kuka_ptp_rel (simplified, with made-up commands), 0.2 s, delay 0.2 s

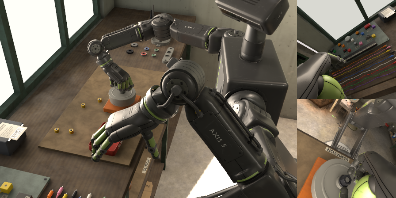R joints 88 33 -107 55 122 -104 -141, 485 -275 104, 0 -1 -100, -95 31 0, 16, tips 17 25 106, 17 69 108, 6 43 73, -10 40 64, -21 39 59. L joints 32 100 17 106 103 -98 19, 327 441 456, 0 0 -100, -100 0 0, 96, tips 15 12 123, 21 -106 124, 4 -106 125, -13 -107 122, -28 -104 102. Torso joints 398. Base. Camera 227 951 976, 9 -80 -59, -99 -12 1

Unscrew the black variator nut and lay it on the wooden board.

R: PTP_REL {A1 -0.52, A2 8.58, A3 1.97, A4 9.44, A5 1.70, A6 14.03, A7 20.46}
R: GRIP(16.3)
R: SET_ring({ring_x 0.0, ring_y 0.0, ring_z 1.1})
